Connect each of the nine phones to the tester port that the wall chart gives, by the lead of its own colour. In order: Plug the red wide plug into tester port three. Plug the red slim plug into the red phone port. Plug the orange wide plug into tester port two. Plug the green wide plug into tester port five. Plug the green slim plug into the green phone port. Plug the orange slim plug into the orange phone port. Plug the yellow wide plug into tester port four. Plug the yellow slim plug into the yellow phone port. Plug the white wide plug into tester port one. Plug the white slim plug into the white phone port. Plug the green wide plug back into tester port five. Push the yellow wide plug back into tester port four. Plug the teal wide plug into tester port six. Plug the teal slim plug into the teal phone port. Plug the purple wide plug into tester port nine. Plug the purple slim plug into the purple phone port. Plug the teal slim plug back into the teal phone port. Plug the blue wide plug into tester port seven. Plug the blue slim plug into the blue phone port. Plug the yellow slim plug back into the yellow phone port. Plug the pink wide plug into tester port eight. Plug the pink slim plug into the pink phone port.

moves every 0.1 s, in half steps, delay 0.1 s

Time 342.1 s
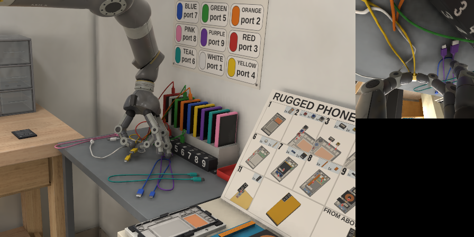C516 R475609538492592462592491461007t500483658i530595676m500514661r470595676e464494481

R504462498527512487500
R507466504529512485500
R510470506530510484500
R512472508531510482500e511456444
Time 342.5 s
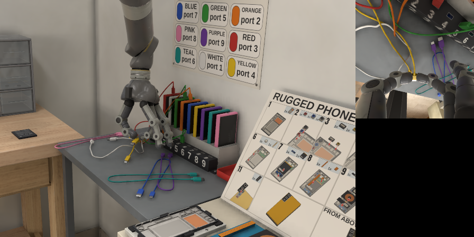C516 R476601538501598481587490451007t500483658i530595676m500513661r470595676e469480468

R515474507531512482500
R516476512528512482500
R516478512527512481500
R516480512528512479500
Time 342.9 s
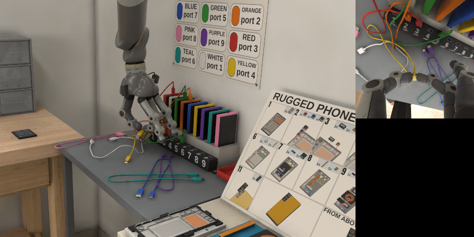C516 R480595541514599503581490442007t500483658i530595676m500513661r470595676e470471458

R518482513528510479500e497472476
R518482513527510478500e499484483
R520486514525512477500e500492487
R521488515525512477500e502504494
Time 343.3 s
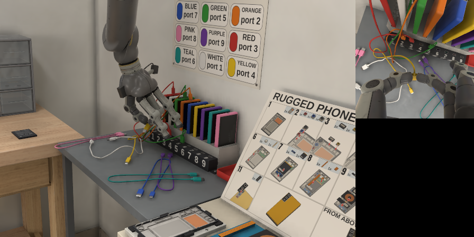C516 R484591544531593521574491434007t500483658i530595676m500513661r470595676e469464453

R521490515525512474500e507518495
R523494517523512473500e511532499
R524496518523512473500e513544503
R523500520523512473500e515552505
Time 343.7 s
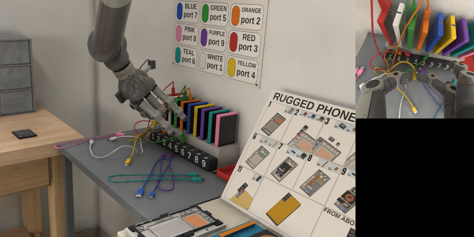C516 R489588548549580533566491425007t500483658i530595676m500513661r470595676e471467452

R523504520522510471500e512560513
R523506517519510472500e509566521
R523510517517510475500
R524514518515508479500
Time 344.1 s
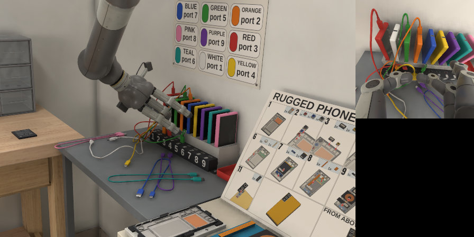C516 R494588552567563540558491419007t500483658i530595676m500513661r470595676e473479455

R527518521513508482500
R527518521509506484500
R521516518506504487500
R512510508505504491500
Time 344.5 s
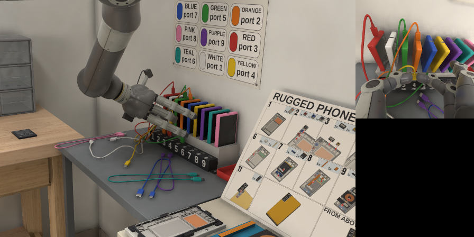C516 R500591557577549542552491415007t500483658i530595676m500513661r470595676e473491460

hold
hold
hold
R503510497500498497500
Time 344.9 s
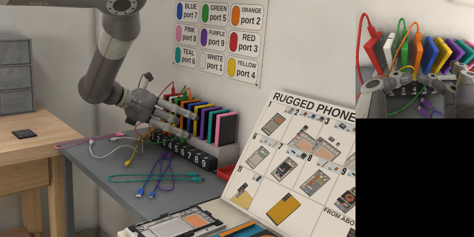C516 R502592558579545541550491414007t500483658i530595676m500513661r470595676e473494461

R504518495499496492500
R503520497499496492500
R501520496500496494500
R500518497500496494500
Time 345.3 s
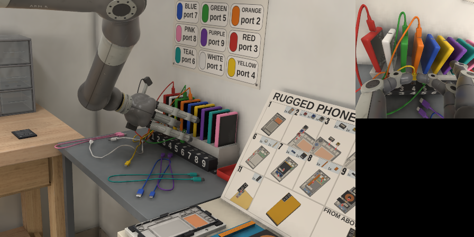C516 R502595558580542543552489415007t500483658i530595676m500513661r470595676e473497462

R500518497500498494500
R500512500
hold
hold
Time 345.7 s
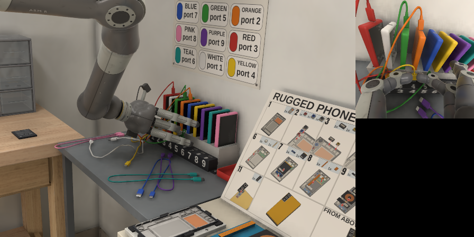C516 R503599557581539544553487416007t500483658i530595676m500513661r470595676e472501463

hold
R500502500
R500506500
R502506501
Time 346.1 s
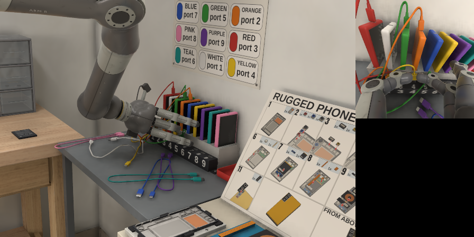C516 R503599557581539544553487416007t500483658i530595676m500513661r470595676e472501463

R502506501
R502506501
R502506501
hold
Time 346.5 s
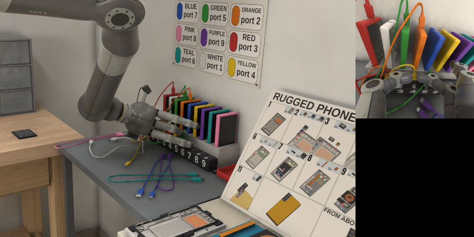C516 R503600558581539544553487416007t500483658i530595676m500513661r470595676e472502464

hold
R500504500t500514492m500477486
Rt500516490m500474483
R500506500
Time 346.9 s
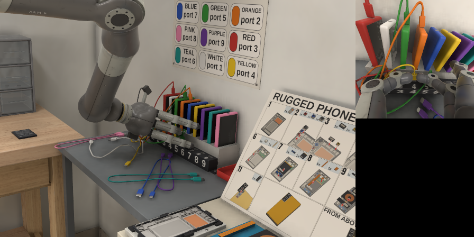C516 R503601558581539544553487416007t500483658i530595676m500513661r470595676e472502464

R500508500t500517489m500474482
R500510500
R500512500
R500514500
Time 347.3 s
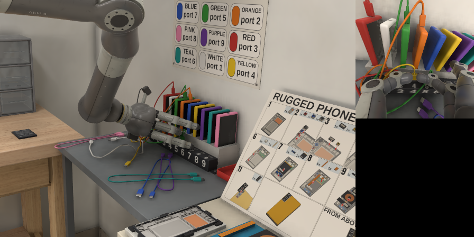C516 R503601558581539545553487416007t500483659i530595676m500514661r470595676e472503464

R500516500
hold
hold
R500512500t500509495m500485492
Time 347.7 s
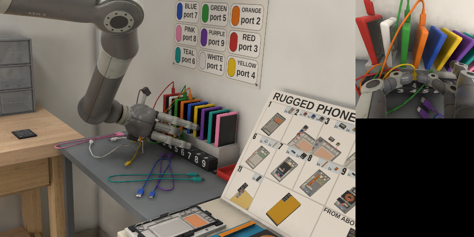C516 R503602558581538545553486416007t500484658i530595676m500514661r470595676e472503464

R500510500t500499500m500499500
Rt500498500m500501500
Rt500497500m500503500
Rt500496500m500504500
R500502500i500502499r500501500
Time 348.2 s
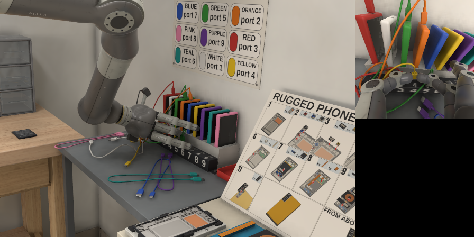C516 R503602558581539544553486416008t500483658i530595676m500515661r470595675e472503464

R500494500503500503500
R503486500503500505500t500497501r500501499
R507484501505502507500r500501499
R510488503505502507500t500499501i500502499r500502499
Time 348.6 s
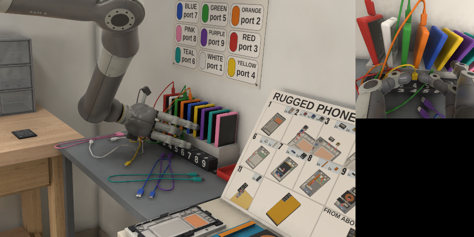C516 R503601558580540545553487416015t500480658i530596675m500518661r470596675e472501464

R513492506503500508500t500501500i500506497r500507497
R518494507503500508500i500506497
R517496504503498505500t500502500i500505497
Rt500501500i500505498
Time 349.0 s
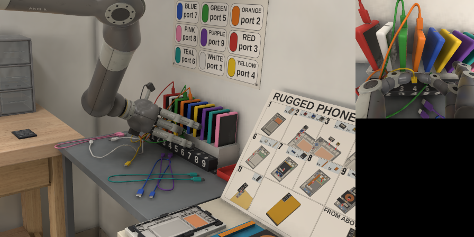C516 R504599559579543545552492415015t500480658i530601673m500518661r470602673e472499462

hold
hold
hold
R512498505t500502500i500513491m500496499r500515490
